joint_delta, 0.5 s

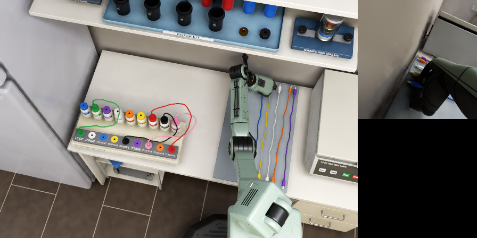R joints -2 48 54 -40 -96 102, 798 -109 763, 25 -5 -97, -20 -98 0, 11, tips 22 35 129, 24 78 131, 8 52 89, -13 48 80. Torso joints 478. Base. Camera -177 210 2530, 41 4 -91, 6 -100 -2

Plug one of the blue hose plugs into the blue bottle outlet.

R494503480501509515501t500499500i499500500m500500500r500500500 B500500500
